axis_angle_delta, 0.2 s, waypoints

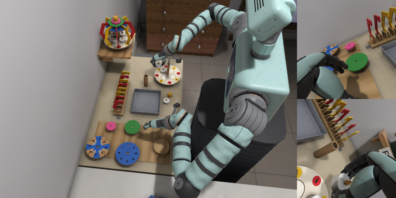R 429 -249 118, 7 -20 -98, 94 34 0, 30, tips 13 16 104, 18 58 106, 3 58 105. L 359 139 91, 20 -29 -94, -91 -41 -7, 72, tips 13 3 105, 18 -82 106, 4 -82 106. Base. Camera 243 674 1082, 15 -56 -81, -97 -25 0

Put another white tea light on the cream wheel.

right position: -3.1 1.9 -2.4; rotation: 0.04 0.02 -1.00 5.8; gripper: 1.5; thumb: 0.0 1.0 -0.2; index: 0.0 -0.6 -0.1; middle: 0.0 -0.4 -0.1
left position: 0.0 0.0 0.0; rotation: 0.85 -0.53 -0.05 0.1; gripper: 7.2; index: 0.0 0.0 0.0; middle: 0.0 0.0 0.0
base: 0.0 0.0 0.0
